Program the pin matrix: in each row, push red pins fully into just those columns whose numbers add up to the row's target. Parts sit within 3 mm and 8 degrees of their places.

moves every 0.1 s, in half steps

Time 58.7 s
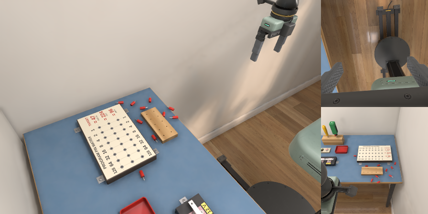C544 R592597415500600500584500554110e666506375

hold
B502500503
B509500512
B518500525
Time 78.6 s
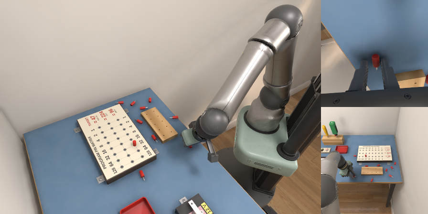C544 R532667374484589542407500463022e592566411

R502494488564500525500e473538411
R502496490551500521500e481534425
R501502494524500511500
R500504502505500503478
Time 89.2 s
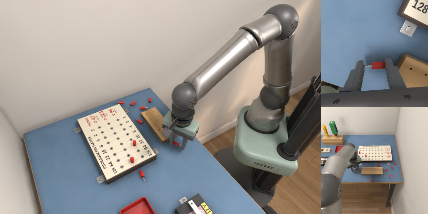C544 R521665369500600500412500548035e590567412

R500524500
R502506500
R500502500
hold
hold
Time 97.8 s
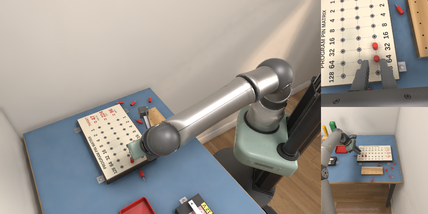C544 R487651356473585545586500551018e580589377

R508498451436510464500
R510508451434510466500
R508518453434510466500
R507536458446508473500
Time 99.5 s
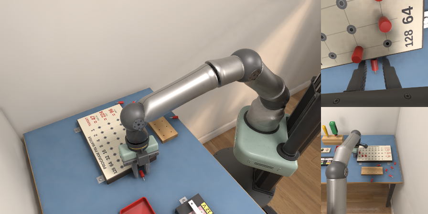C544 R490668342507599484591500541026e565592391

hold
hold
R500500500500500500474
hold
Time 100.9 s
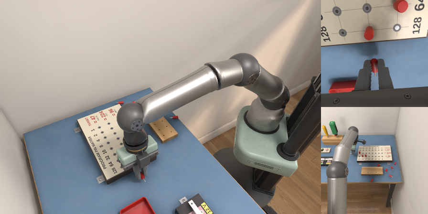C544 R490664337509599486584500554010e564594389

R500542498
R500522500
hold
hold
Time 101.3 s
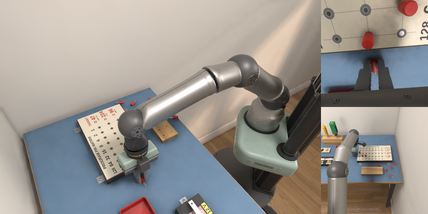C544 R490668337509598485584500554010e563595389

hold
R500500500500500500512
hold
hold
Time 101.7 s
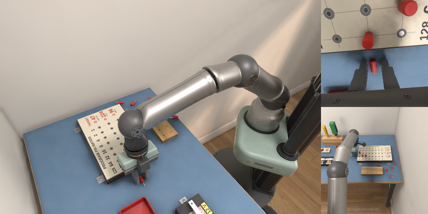C544 R490668337509598485584500554022e563595389

hold
R500500500496500497500
R500496500477500485500
R500492500453500470500
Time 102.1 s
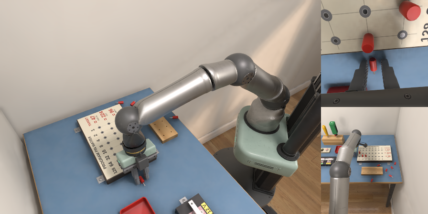C544 R491667337517595474584500554022e561596391

R498492502442500464500
R498494500444500464500
R500498500464500478500e468524534
R500502500487500493478
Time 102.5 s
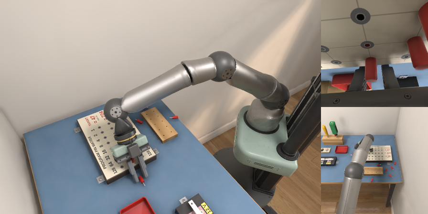C544 R490667337534577446584500554022e552601403

R502502498
hold
hold
hold
hold
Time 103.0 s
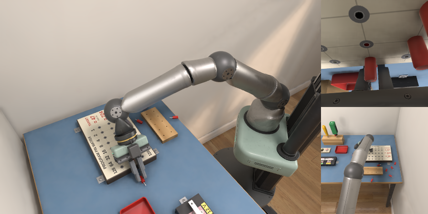C544 R490667337534577446584500554010e552601403

R497460504502500500500
R492420509509498506500
R479410522527494518500
R464430535545490530500
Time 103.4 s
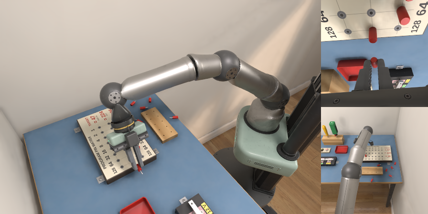C544 R487652341528586458583500556010e554599401

R454454546555488538500
R451474549561488543500
R449488551562488547500
R446492552563488550500
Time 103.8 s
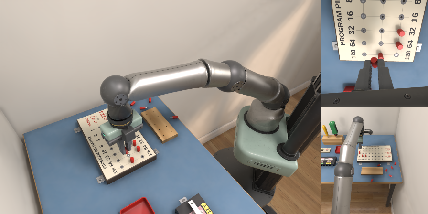C544 R476646352498600501577500564010e556602391

R446496554561488551500
R446502552560488553500
R446506554559486553500
R449514551555486552500
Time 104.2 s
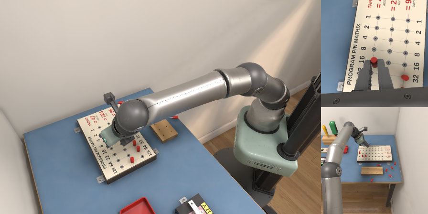C544 R464647363460582540571500571010e567597381

R459530541544490544500
R474542527530492531500
R485538515515496515500
R497518505505498505500
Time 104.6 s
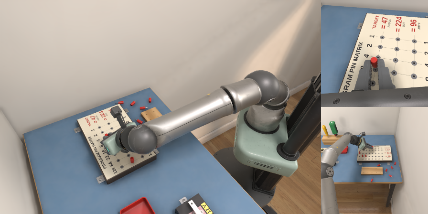C544 R459654368443564552568500574010e574598373

hold
R500502500
hold
hold
R500506500
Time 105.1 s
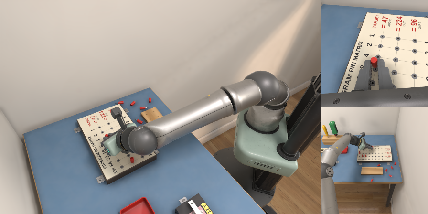C544 R459654368443564552567500574010e574598373

R500512500
R500516498
R500518500
R500528500
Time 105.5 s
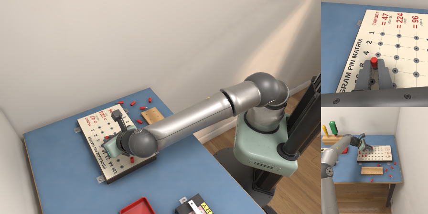C544 R459657368443564552567500574010e574599372

R500536500
R500532500
R500530500
R500512500
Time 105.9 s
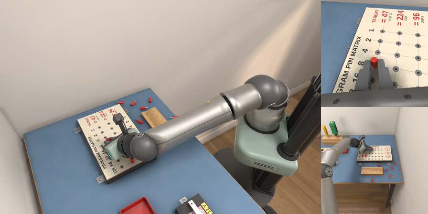C544 R459659368442562553567500574010e574600370

R500502500
R500500500
hold
hold
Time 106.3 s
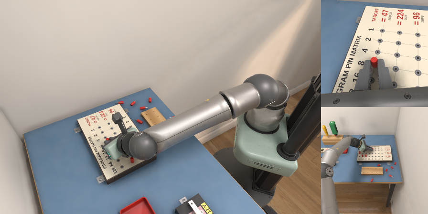C544 R459659368443564552567500574010e574600371

R500498500500500500510
R500498500500500500508
hold
hold
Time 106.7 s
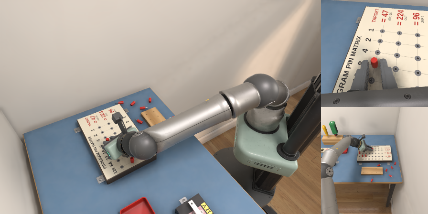C544 R459659368443564552567500574018e574600371

R500478502498500500500
R501436504496498497500
R512420523488490487500
R526440550476474468500
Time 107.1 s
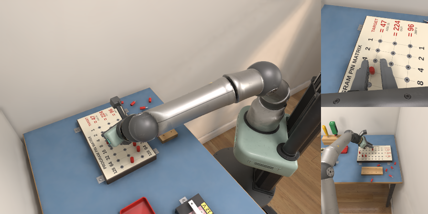C544 R461647371446571544563500578018e575593377

R536462573468462455508
R541480578468458448500
R542492576471458445500
R541496578475458442500
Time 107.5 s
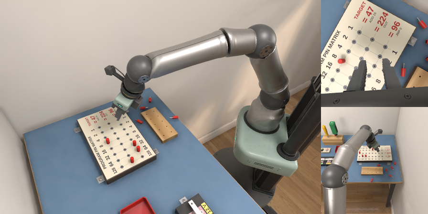C544 R470643389470595513536499593026e575578403

R541498580480456439500
R543504580485456436500
R543508580489458434500
R543512578495458436500
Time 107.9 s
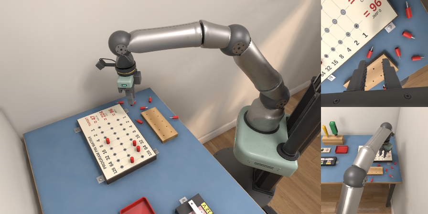C544 R479643406515599500503499600026e562585417

R541526578499460436500
R538546573504462440500
R528566555505472456500
R513580525504486478500
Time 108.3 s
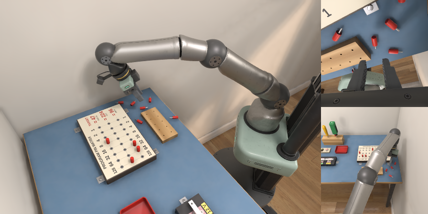C544 R485653419548587509479501598026e548600421

R505568507
R502538500
R500512500
hold
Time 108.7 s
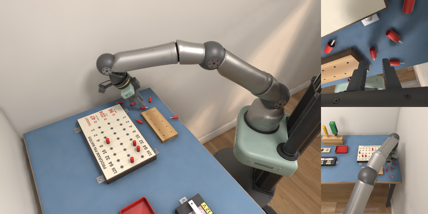C544 R486661420549587511479500598026e547602421

hold
hold
R500516500500498500500
R500530498
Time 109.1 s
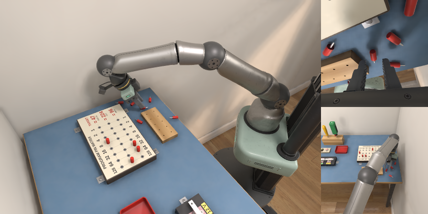C544 R486663420548587511478500598026e547602421

R500530498
R502522500500498500500
R502514500
R500504500500500500500
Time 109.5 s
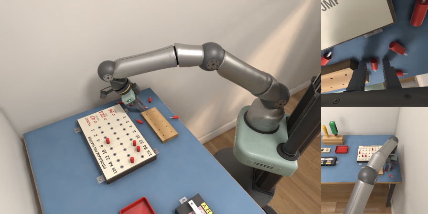C544 R486667419549587511477500597026e547603421

hold
R500500500500500500474
hold
hold
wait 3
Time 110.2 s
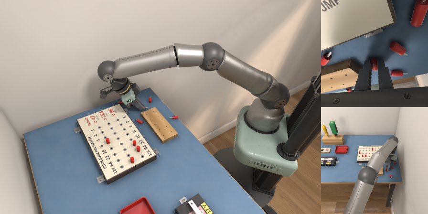C544 R486667419549587511477500597010e546603421

R496460497500500502500
R493420493498496508500
R483412474493486525500
R470430455487474542500
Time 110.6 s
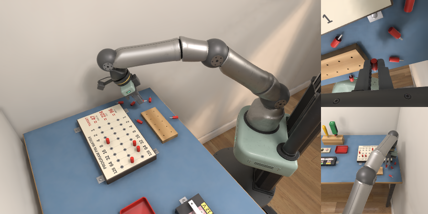C544 R484654417540591511473500596010e550598420

R461452443481468553500
R458470438476466558500
R456486436469466559500
R456490436466466558500
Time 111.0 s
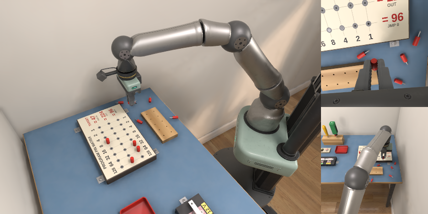C544 R475647403498600499449500586010e565582421

R454494437462466554500
R454498435459464551500e532474535
R454502435453464550500
R454504435451464547500
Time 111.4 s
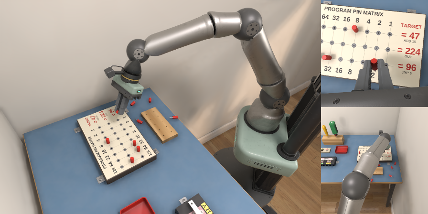C544 R465646389466587464428500569010e572576429

R454510437448466542500
R455516440448468536500
R464528456456474528500
R474538470467482520500
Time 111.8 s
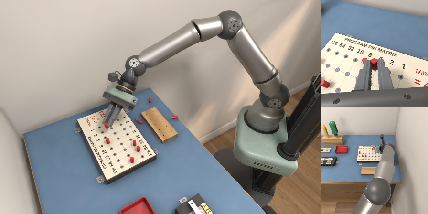C544 R457650376459558429413500550010e561586447

R487530485482490510500
R495516497
hold
hold
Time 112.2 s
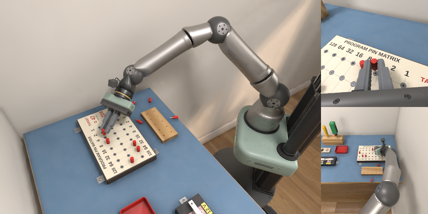C544 R455654374460550423411500546010e557593452

hold
R500506500
R502512500
R502516500
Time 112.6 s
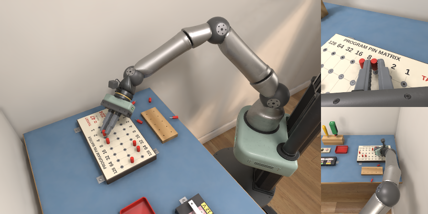C544 R455655374460550423411500546010e556594453

R500520500
R500528500
R500536500
R500532500
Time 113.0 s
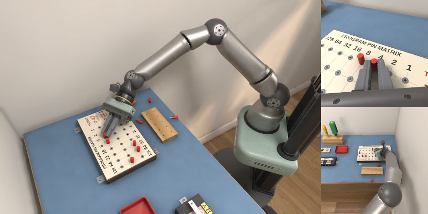C544 R455659374460548422411500546010e555596455

hold
R500512500
R500500500
R500498500
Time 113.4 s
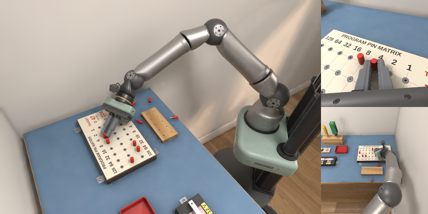C544 R455659374460549423411500546010e555596455

hold
hold
R500498500500500500510
R500498500500500500508
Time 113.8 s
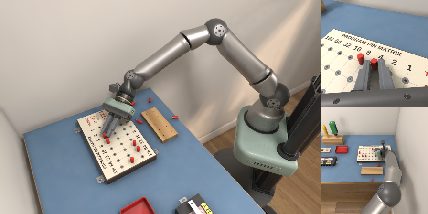C544 R455659374460550423411500546020e555596454

hold
hold
R502480502502498498500
R505442505504494499500
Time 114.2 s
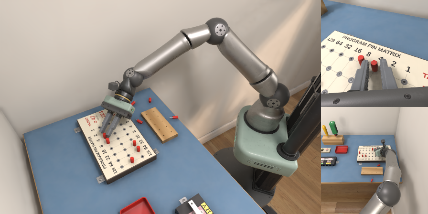C544 R455655375461551423411500545018e556595453

R514430511515480495500
R528454524533458488500
R538480532546442487500
R541494539551438490500
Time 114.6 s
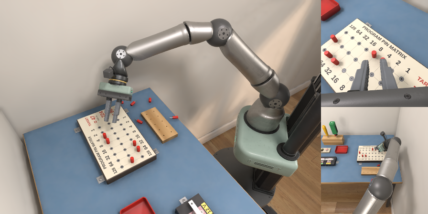C544 R462646380490572431401499513018e556592444

R541500539554438495500
R541502537555438501500
R543502538553438509500
R543504538550438514500
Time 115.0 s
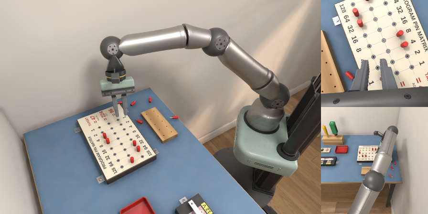C544 R471646389511593465406499467018e551595433

R541506539549438520500
R541510539546438526500
R541516537543438529500
R539528537538440534500
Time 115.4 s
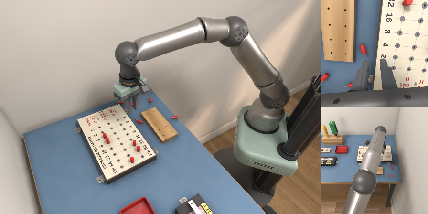C544 R479649397498600501431499428018e562583429

R531548529528452530500
R519566516515474517500
R505564505505490505500
R502534502
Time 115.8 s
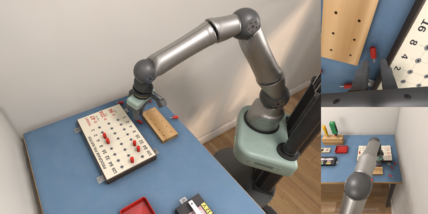C544 R483661400485598509445500416018e571576429

R502510498
hold
hold
hold
R500506500
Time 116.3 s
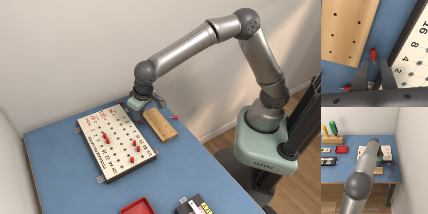C544 R483662400485599509445500416018e571576429

R500512498
R500518498
R500522500
R500524500
